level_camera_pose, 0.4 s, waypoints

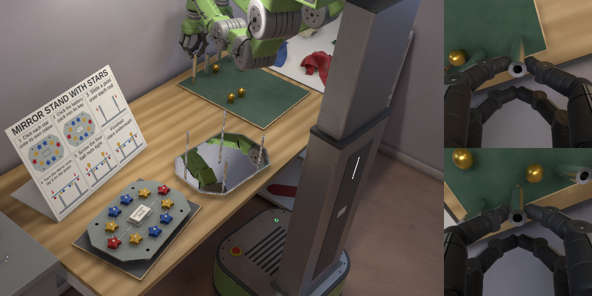R 71 1034 1937, 0 100 0, -87 0 -49, 11, tips 18 -13 146, 18 14 146, -18 5 143, -18 -6 143. L -27 1034 1811, 0 100 1, -87 1 -49, 11, tips 18 13 146, 18 -14 146, -18 -6 143, -18 5 143. Base. Camera 1172, 5 64 77, 100 -8 0
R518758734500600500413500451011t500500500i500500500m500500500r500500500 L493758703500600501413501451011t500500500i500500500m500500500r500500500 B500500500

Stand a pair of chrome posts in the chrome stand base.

R515744730500600500414500449000t500515493i500478490m500487493r500513493 L490744699500600500414500450000t500484493i500523489m500514493r500486493
